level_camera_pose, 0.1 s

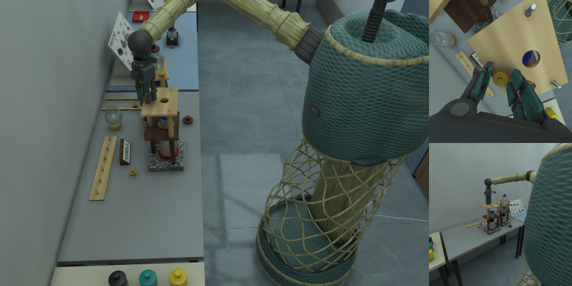R -253 877 1190, 0 100 0, 72 0 -69, 39. Base. Camera 1972, 2 69 72, 100 -2 0
R437719547500600500572500431039 B500500500

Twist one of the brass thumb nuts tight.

R437719548500600500572500431000
